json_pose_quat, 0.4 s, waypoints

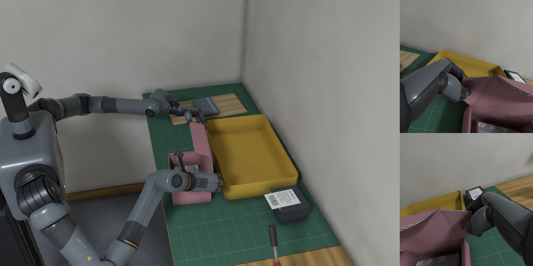R 638 -121 921, 42 66 -62, 84 -54 0, 0, tips 17 37 122, 24 51 123, 6 55 124, -14 60 120. L 688 175 921, 19 -77 -61, -97 -25 0, 0, tips 17 -40 122, 24 -54 123, 6 -58 124, -14 -60 121. Base. Camera 266 -1124 1912, 25 77 -59, 95 -31 0
{"right": {"position": [0.638, -0.121, 0.921], "rotation": [0.210, -0.790, -0.432, -0.380], "gripper": 0.000, "thumb": [0.017, 0.037, 0.122], "index": [0.024, 0.051, 0.123], "middle": [0.006, 0.055, 0.124], "ring": [-0.014, 0.060, 0.120]}, "left": {"position": [0.688, 0.175, 0.921], "rotation": [0.272, 0.709, -0.549, 0.348], "gripper": 0.000, "thumb": [0.017, -0.040, 0.122], "index": [0.024, -0.054, 0.123], "middle": [0.006, -0.058, 0.124], "ring": [-0.014, -0.060, 0.121]}, "base": [0.000, 0.000, 0.000]}

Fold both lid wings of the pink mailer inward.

{"right": {"position": [0.635, -0.121, 0.922], "rotation": [0.201, -0.800, -0.413, -0.385], "thumb": [0.020, 0.059, 0.113], "index": [0.023, 0.039, 0.117], "middle": [0.006, 0.047, 0.120], "ring": [-0.014, 0.058, 0.120]}, "left": {"position": [0.686, 0.175, 0.921], "rotation": [0.262, 0.724, -0.530, 0.355], "thumb": [0.020, -0.061, 0.112], "index": [0.023, -0.043, 0.119], "middle": [0.006, -0.051, 0.121], "ring": [-0.014, -0.056, 0.119]}, "base": [0.000, 0.000, -0.001]}
